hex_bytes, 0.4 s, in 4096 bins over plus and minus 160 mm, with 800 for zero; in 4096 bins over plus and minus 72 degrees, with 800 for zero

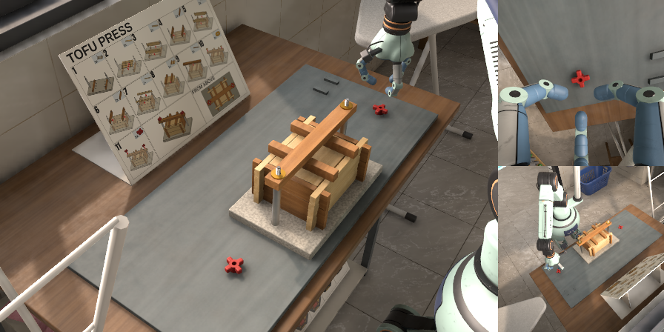R 325 760 1107, 0 100 -1, -16 1 99, 39, tips 0 -28 133, 24 14 133, -24 14 133. Base. Camera 848, 1 68 74, 100 -1 0

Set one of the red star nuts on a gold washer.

7DC81BA3B800805836B8E800800800800800800800800800800800800
